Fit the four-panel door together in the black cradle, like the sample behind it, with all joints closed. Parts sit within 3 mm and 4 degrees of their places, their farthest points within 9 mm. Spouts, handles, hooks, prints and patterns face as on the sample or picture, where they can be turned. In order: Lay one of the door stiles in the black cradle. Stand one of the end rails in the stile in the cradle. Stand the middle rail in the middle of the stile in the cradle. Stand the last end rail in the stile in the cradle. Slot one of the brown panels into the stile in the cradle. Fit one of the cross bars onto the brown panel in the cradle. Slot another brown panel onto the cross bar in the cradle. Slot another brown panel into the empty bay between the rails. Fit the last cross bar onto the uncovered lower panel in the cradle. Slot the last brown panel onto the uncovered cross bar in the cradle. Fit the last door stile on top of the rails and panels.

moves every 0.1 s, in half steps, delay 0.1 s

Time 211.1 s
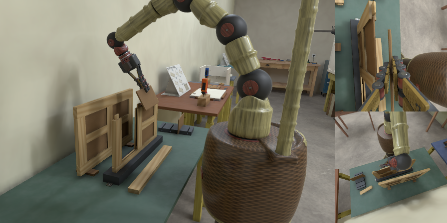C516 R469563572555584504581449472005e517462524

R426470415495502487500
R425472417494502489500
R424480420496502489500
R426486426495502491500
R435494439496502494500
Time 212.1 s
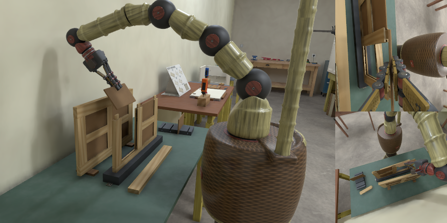C516 R443558546564577500574439473005e497478516

R501500498
R507516494
R514530489
R512526483
R504510480499500502500
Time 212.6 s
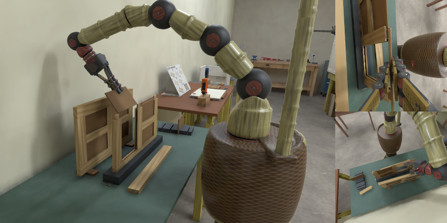C516 R444563545564577500574438473005e496478515

R502502486
hold
hold
hold
R504498500
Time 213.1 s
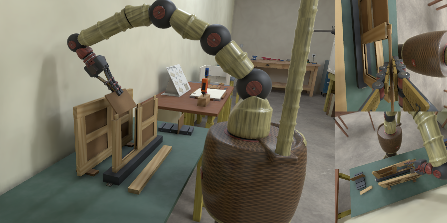C516 R444563543564577500574439473005e497478515

R505500502
R507502505
R508504506
R507508503
R504508500
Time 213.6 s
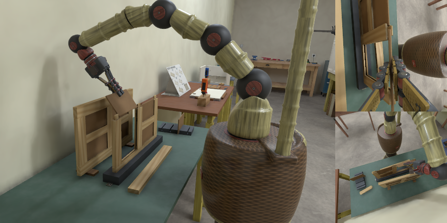C516 R445565544564577499574439473005e497478515

R502508496
R502508496
R503508497
R503496497
hold
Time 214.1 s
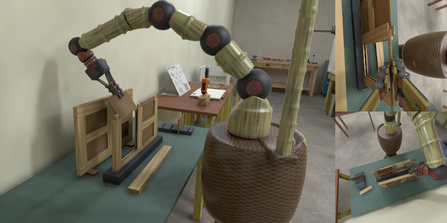C516 R445567544564577499574438474005e496479516

hold
hold
hold
hold
R511490496505500513500
R521486492510500526500
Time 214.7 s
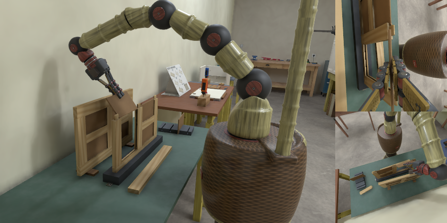C516 R445567544562579500576441473005e498476515

R529484489511500533500
R530486487510500531500
R522488490511500529500
R520490489511500529500
R524492491510500531500
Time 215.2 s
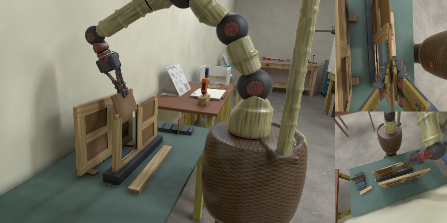C516 R451564542537593510589468468005e518456508

R529492489510500531500
R529496489511500529500
R526498490510500526500
R521498492509500524500
R518498493506500520500
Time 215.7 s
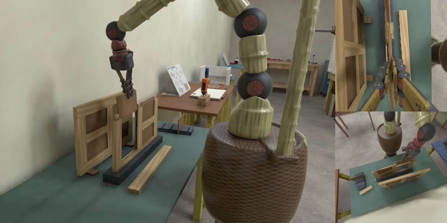C516 R457564539511598519594495467005e537445502

hold
hold
R502496501
hold
hold
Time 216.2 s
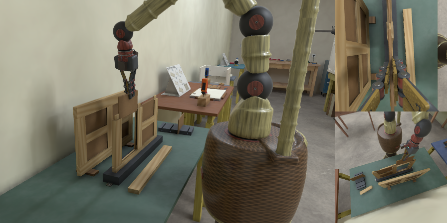C516 R458564539507598520594500467005e541443501

hold
hold
R504496500
hold
hold
R504520502
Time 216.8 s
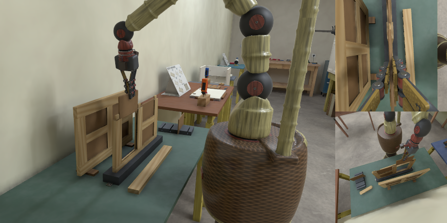C516 R459564539507598520594500467005e541443500

R502542501502500501500
R502556501
R501554503
R502560501
R502568501
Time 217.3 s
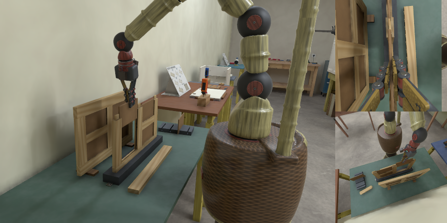C516 R459577540507598521594500467005e535447502

R503578499
R503582499
R504586500
R503584499
R504582500
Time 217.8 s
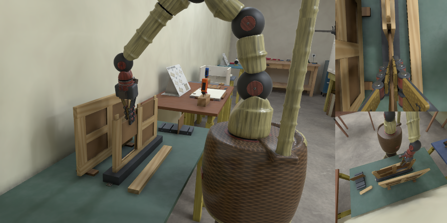C516 R459600540507598521594500467005e524457505

R504576500
R504562500
R503546499
R503524499
R503506499
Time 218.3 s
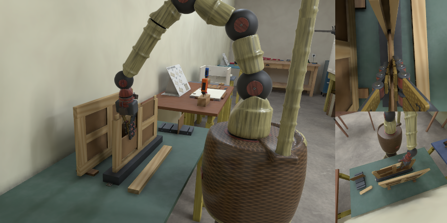C516 R459615540506598521594501467005e517465508

hold
hold
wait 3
R501498498
hold
hold
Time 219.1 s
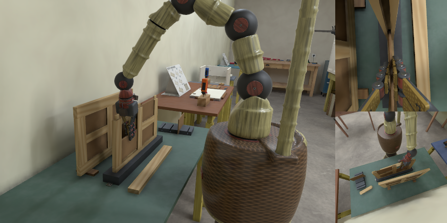C516 R459615540507598521594501467005e516465508

hold
R502498501
R502504501
R503508499
R503508499
R501508498
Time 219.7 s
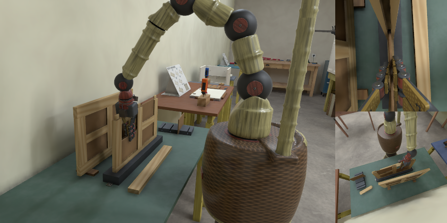C516 R459617540507598521594501467005e516466508

R503508499
R503508499
R503508499
R503512499
R503496499
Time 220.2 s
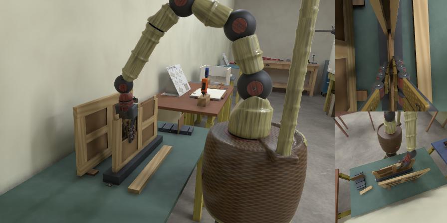C516 R458618540507598521594501467005e514467508

hold
hold
hold
hold
hold
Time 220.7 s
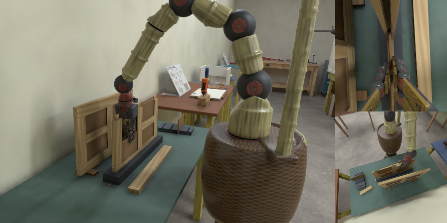C516 R458618539507598521594501467005e515467508

hold
hold
hold
hold
R503496499500500500516
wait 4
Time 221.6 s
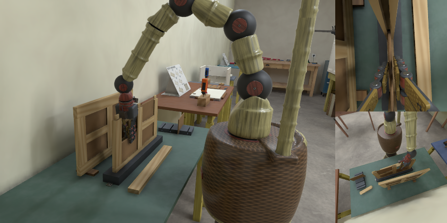C516 R459618539507598521594501467019e515467508

hold
hold
hold
R500476500
R500454500
R500438500
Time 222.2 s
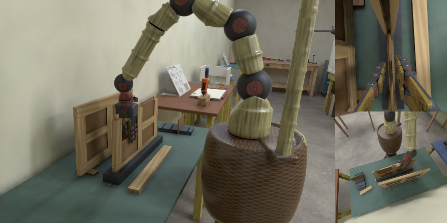C516 R458614540506598521594501467022e517464507

R504440500
R503440499
R500440500
R500440500
R503442499
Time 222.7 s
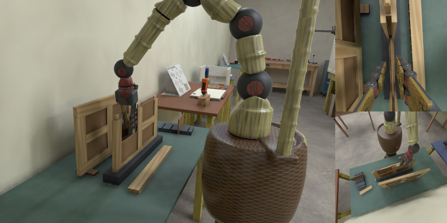C516 R458599540506598521594501467022e525456505

R503440499
R502438501
R502440501
R500440504500502500500
R498438514500510500500
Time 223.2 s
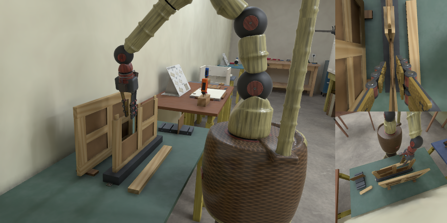C516 R458584540506598521594501466022e532450503

R497438531500520500540
R506440562500534500540
R516446588500548500540
R524456604499556502540
R527468608499560502540
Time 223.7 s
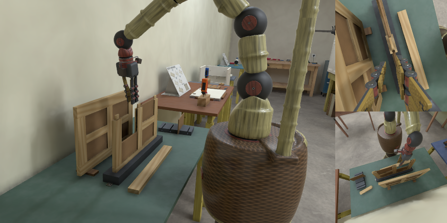C516 R460570557512598517578501438028e535448510

R529480609499562502536
R527490608500562504500
R527500603500562504500
R526506601502562505500
R525512598502562505500
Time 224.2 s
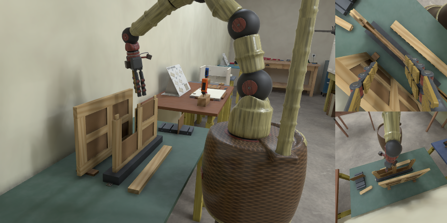C516 R466569585515599507533502406064e532453525

R521518597504562506500
R517522595504562506500
R516528592505562509500
R517534591505562509500
R517540586505562509500
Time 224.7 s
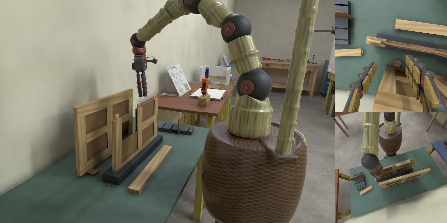C516 R470576610512599501477504403064e530463542

R515544585505562509500
R514550583506562507500
R515554581506562507500
R512560577506562507500
R513566575506560507500
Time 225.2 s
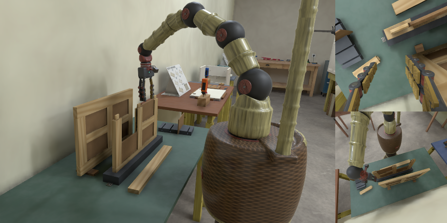C516 R473590632506600499428503431064e529477558

R514574572506560507500
R513580569506562507500
R512584567507562505500
R512590562505560504500
R512594553503556503500
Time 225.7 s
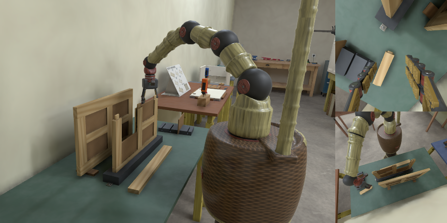C516 R476612651501600500402501479064e529497572

R514598548502552501500
R512596538502544501500
R509588524504528502500
R505576509504512502500
R502562501
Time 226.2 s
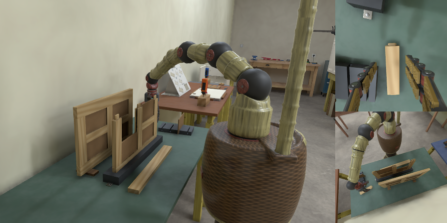C516 R478636660501600500401501512064e528519580

R502552496502500501500
R502530496
R502510496
hold
hold
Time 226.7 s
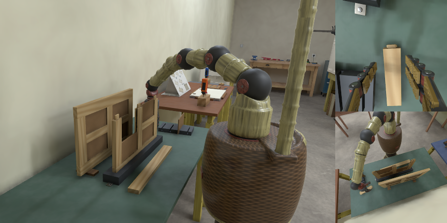C516 R478644660500600500401500512064e527525581

hold
hold
hold
R502494496
hold
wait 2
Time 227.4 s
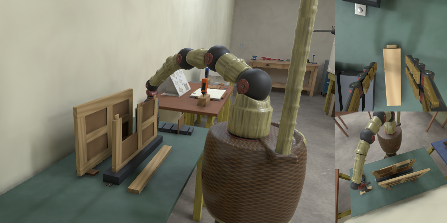C516 R478644660500600501401500512064e527524580

R499510497
R496524498
R497532497
R501524498
R503512497499500502500
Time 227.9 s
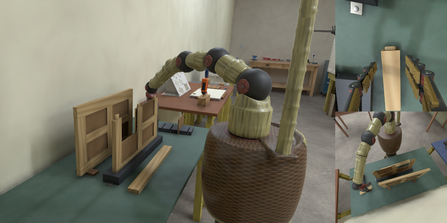C516 R477649660501600500401501512064e527530581

hold
hold
R502494496500500500460
R502496496500500500460
R501496498500500500460
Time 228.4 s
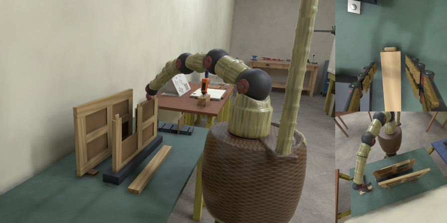C516 R477650660500600500401500512064e527531581

hold
R503496497502500501460
R503496497502500501460
R502494496500500500460
R501494498500500500460
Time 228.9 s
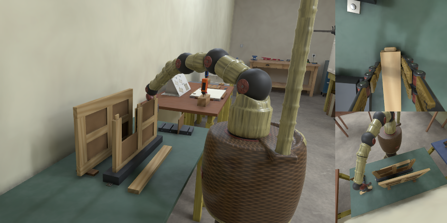C516 R478651660500600500401500512040e527531581

hold
hold
hold
hold
hold
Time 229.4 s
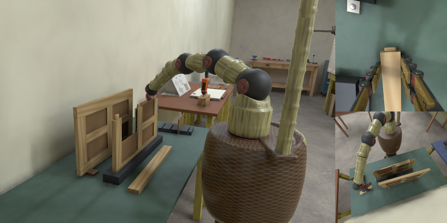C516 R477651660500600500401500512039e527531581

hold
R503470493
R507448488501496503500
R518432473502490510500
R537440451501484518500
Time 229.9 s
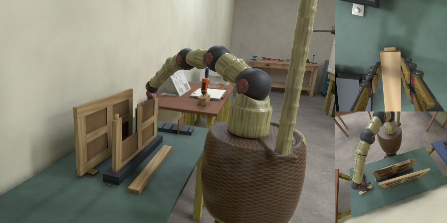C516 R479643658497600501400497508039e529520580

R555448435499480526500
R567460422498476534500
R577478414496472538500
R579488410495470541500
R578496408492468542500
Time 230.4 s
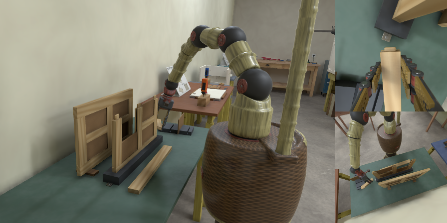C516 R495635638468595496406468487039e547495574

R574498406490468543500
R572502405485466544500
R571500404484466546500
R569502404482466547500
R570502402478466545500
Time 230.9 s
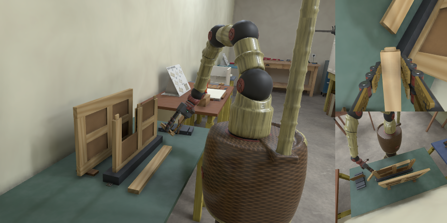C516 R514636615439575473432433469039e568498575

R568504399475466542500
R568506399473466541500
R567508398472468538500
R568508399470468537500
R567508396469468535500
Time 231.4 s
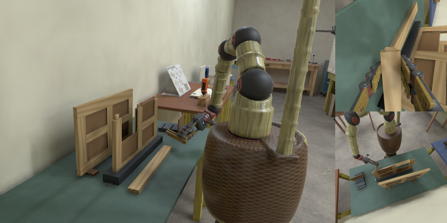C516 R532638590431542441468409473039e581516583

R567510396468470532500
R567516398470472528500
R565520402472472525500
R557524416476478520500
R546526435481486513500
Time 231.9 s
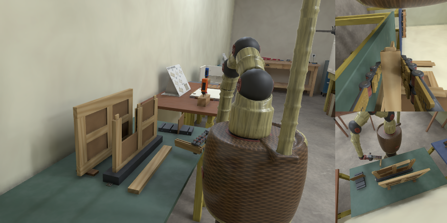C516 R548643566441509420495400492039e588538586

R530520461488494508500e516544533
R515510480
hold
hold
hold
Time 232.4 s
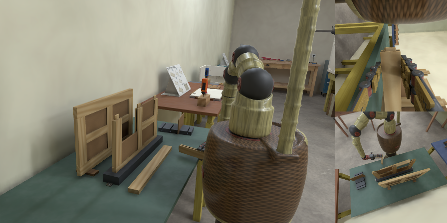C516 R552646561443503418498400498039e590543590

hold
hold
R500498500
hold
R501498498
hold
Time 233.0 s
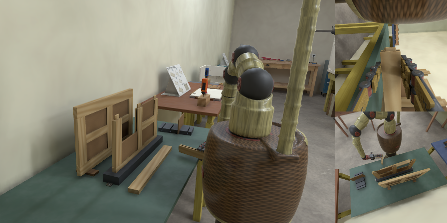C516 R552646561443503418498400498039e590543590

hold
R504506502502500501500
R505514504
R505518504
R505516504
R504510502
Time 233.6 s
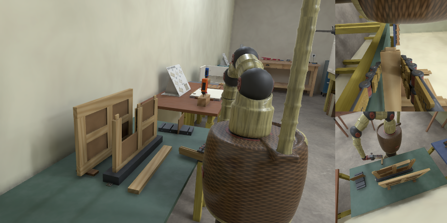C516 R552650562443503418498400497039e590547591

hold
R501498498502500501500
hold
hold
R501502498
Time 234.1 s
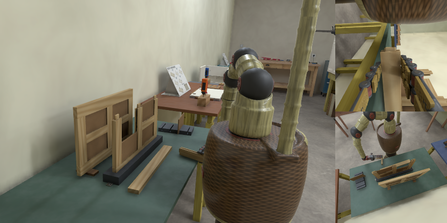C516 R553651562443504418499400497039e591548590

R501506498
R501508498
R501508498
R501496498
hold
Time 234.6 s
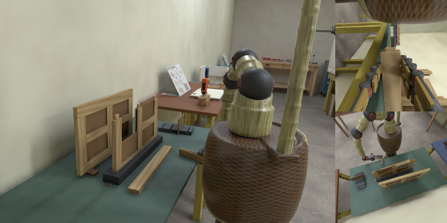C516 R553652562443502418500400497039e591550590

hold
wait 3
R501498498500500500517
hold
hold
hold
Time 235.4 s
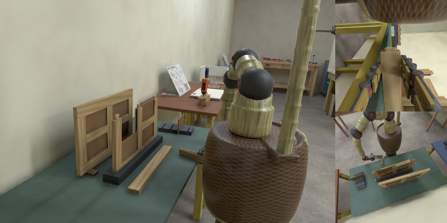C516 R553652562443503418498400497041e591549590

hold
hold
hold
hold
R501494498515500491500
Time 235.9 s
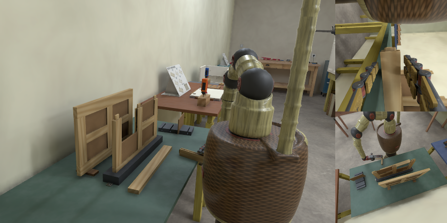C516 R553652562443504418498400497056e591549590

R503492499529500480500
R504488502542500470500
R503490499548500466500
R502488501550500465500
R500486500550498465500
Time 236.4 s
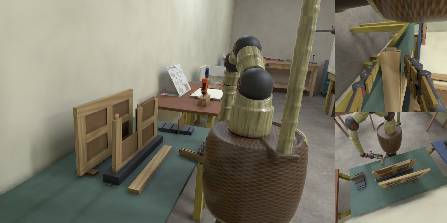C516 R553650562449544427475410463056e588519586

R498486499548498464500
R496486498547498462500
R491486500546498459500
R484486506543498458500
R478490510538496453500
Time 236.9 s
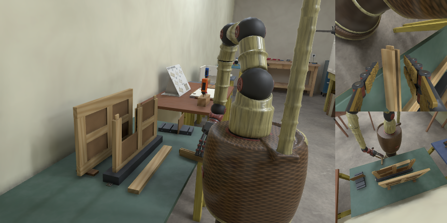C516 R551648563472584454451446432056e574488570

R475492511534494452486
R474494510532494457500
R477494507530494463500
R484494502525494467500
R488494501525494474500
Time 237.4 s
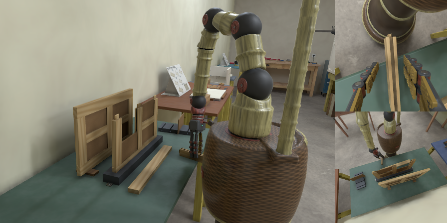C516 R544647565508597479442487419050e550478558

R492496499519496482500
R496496498510498491500
R503498499
hold
hold
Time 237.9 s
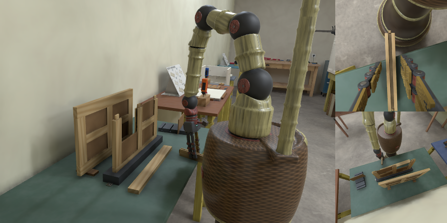C516 R543647565516598488444499417042e544477554

hold
R502498495
R503500493500500500460
R502500495500500500460
R503500499500500500460
